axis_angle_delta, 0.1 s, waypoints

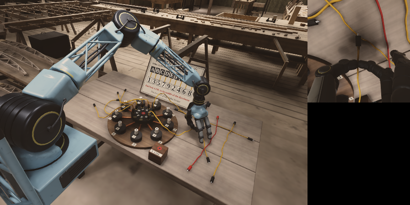R 708 -336 910, -3 -6 -100, -52 -85 7, 0, tips 0 -14 158, 30 98 175, 0 7 161, -30 96 176. Base. Camera -124 -454 1621, 75 35 -56, 46 -88 6

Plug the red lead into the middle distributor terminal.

position: 2.4 3.6 -1.6; rotation: 0.01 0.16 0.99 1.1; thumb: 0.0 1.7 -1.2; index: 0.0 -0.3 0.1; middle: 0.0 -2.7 -2.2; ring: 0.0 -0.2 0.1
base: 0.0 0.0 0.0
